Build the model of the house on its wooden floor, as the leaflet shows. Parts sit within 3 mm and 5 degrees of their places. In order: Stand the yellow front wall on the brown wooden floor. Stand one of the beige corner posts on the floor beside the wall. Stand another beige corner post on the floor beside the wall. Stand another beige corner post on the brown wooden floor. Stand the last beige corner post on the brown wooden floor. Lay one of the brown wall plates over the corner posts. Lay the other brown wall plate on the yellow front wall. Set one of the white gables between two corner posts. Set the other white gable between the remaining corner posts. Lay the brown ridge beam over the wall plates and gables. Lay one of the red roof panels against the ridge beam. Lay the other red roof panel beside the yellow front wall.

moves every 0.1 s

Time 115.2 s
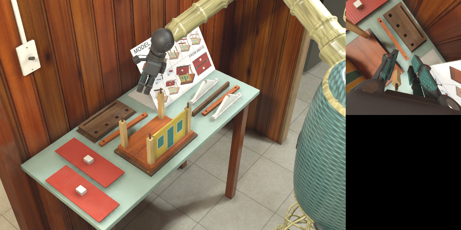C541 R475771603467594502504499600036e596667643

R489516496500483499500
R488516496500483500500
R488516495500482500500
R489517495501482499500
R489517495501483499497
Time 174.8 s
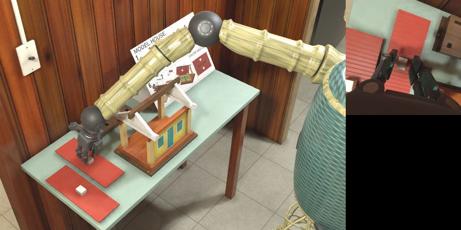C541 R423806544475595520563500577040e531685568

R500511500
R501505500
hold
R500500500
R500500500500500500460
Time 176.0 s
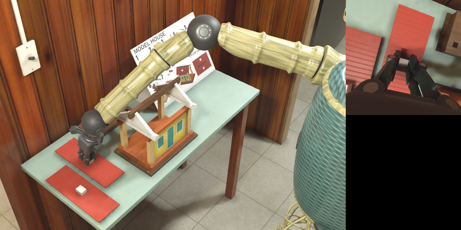C541 R423809544475595520563500577023e530687568

R500488499
R500474498499499500500
R500459497498496500500
R500450495497493500500e511470512
R499445493496491499500
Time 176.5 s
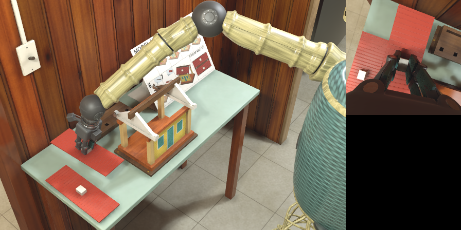C541 R423793543474595516559502581023e534677571

R500445491495490499500
R500445491495489499500
R500445491495488499500
R500445491494488499500
R501445492494488500500
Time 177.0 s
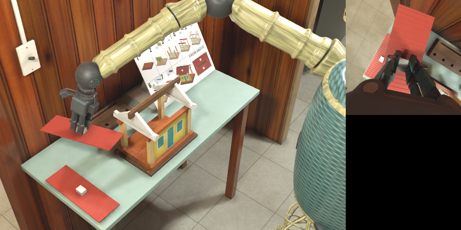C541 R423763538473596502541509591023e542666581

R503447494494487500500
R506452498493485499500e515491521
R511463505492484499500
R516476512492484499500
R521488519492484499500
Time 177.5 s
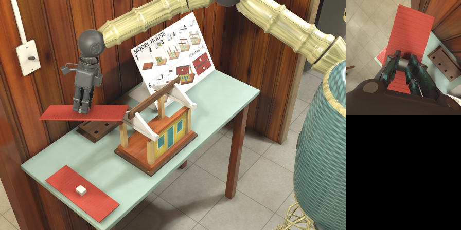C541 R429740540477596481512522597023e550662595

R525495523492483499500
R527499524492483499500
R528501525492483499500
R528502526492483499500
R528503527492483499500
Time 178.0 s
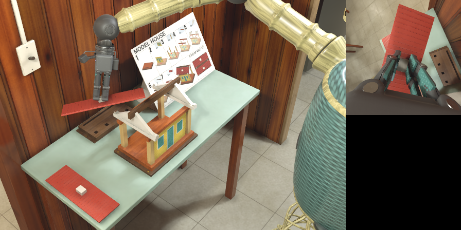C541 R444739553487592462481535592023e561671617

R528503527492483498500
R529504526492482498500
R529504526492482499500
R529505526492483499500
R529505526493483499500
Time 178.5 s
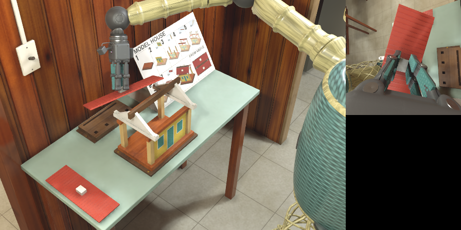C541 R459741568503585448454548575023e572683632

R529506526493483499500
R528510525493483498500
R525514522493484498500
R519521517495488499500
R513525512496492499500
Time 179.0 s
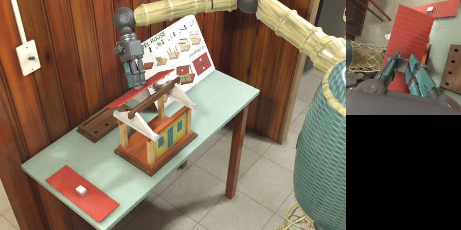C541 R471749580519579442438556555023e578693639

R508522506
R502515501
R500507499
R500502499
hold
hold
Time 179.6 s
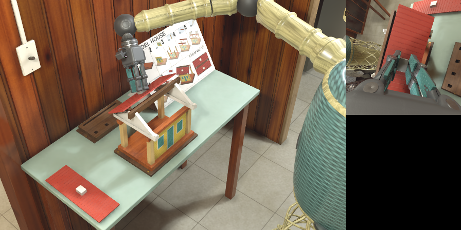C541 R473754582521578441437557553023e578697640

hold
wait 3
R501501498500499500500
R502503497
R503504497
R503504498
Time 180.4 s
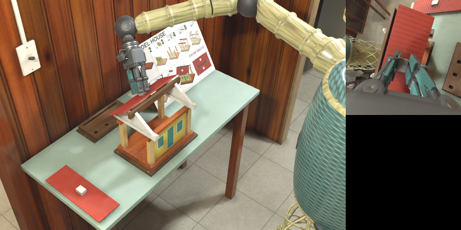C541 R473756581522578441436557552023e578697640

R503504498
R502504497
R502503498
R501503499
R501502499
